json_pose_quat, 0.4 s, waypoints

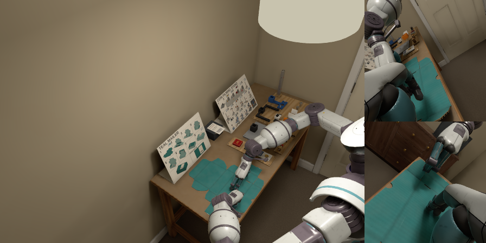R 595 50 9, 10 3 -99, -8 100 2, 119, tips 21 -14 151, 30 130 153, 6 131 154. L 503 223 36, 3 -10 -99, -15 98 -10, 28, tips 24 -24 133, 25 -91 135, 9 -54 93. Base. Camera 35 973 1493, 56 -49 -66, -71 -70 -8
{"right": {"position": [0.595, 0.050, 0.009], "rotation": [0.049, -0.038, 0.998, 0.014], "gripper": 0.119, "thumb": [0.021, -0.014, 0.151], "index": [0.030, 0.130, 0.153], "middle": [0.006, 0.131, 0.154]}, "left": {"position": [0.503, 0.223, 0.036], "rotation": [0.010, -0.076, 0.996, -0.050], "gripper": 0.028, "thumb": [0.024, -0.024, 0.133], "index": [0.025, -0.091, 0.135], "middle": [0.009, -0.054, 0.093]}, "base": [0.000, 0.000, 0.000]}

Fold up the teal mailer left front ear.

{"right": {"position": [0.593, 0.050, -0.003], "rotation": [0.042, -0.037, 0.998, 0.002], "gripper": 0.109, "thumb": [0.026, -0.008, 0.152], "index": [0.030, 0.130, 0.154], "middle": [0.006, 0.133, 0.155]}, "left": {"position": [0.506, 0.186, 0.039], "rotation": [0.008, -0.076, 0.996, -0.053], "gripper": 0.026, "thumb": [0.025, -0.027, 0.132], "index": [0.024, -0.091, 0.136], "middle": [0.009, -0.054, 0.092]}, "base": [0.000, 0.000, -0.001]}
